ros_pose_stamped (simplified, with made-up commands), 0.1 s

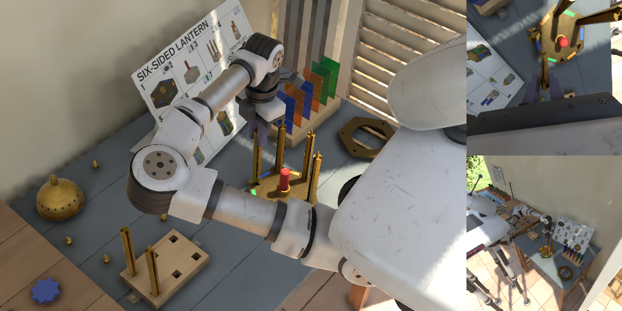R 601 -200 189, 0 1 -100, -96 28 0, 18. Base. Camera 74 600 1123, 41 -56 -72, -80 -60 1
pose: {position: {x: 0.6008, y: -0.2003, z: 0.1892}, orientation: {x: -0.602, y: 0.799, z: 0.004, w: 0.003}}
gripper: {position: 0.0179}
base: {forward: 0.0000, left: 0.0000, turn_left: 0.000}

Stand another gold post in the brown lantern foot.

pose: {position: {x: 0.6009, y: -0.2022, z: 0.1863}, orientation: {x: -0.601, y: 0.799, z: -0.001, w: 0.001}}
gripper: {position: 0.0000}
